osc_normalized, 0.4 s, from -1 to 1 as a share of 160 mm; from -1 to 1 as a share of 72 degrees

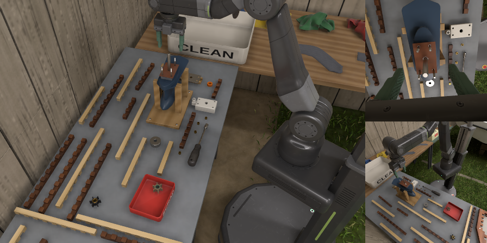R 637 44 326, 0 0 -100, -92 -40 0, 74. Base. Camera -104 866 1115, 43 -52 -74, -77 -64 0

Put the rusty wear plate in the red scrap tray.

[0.057, -0.090, -0.376, 0.000, 0.000, 0.000, -0.35, 0.000, 0.000, 0.000]
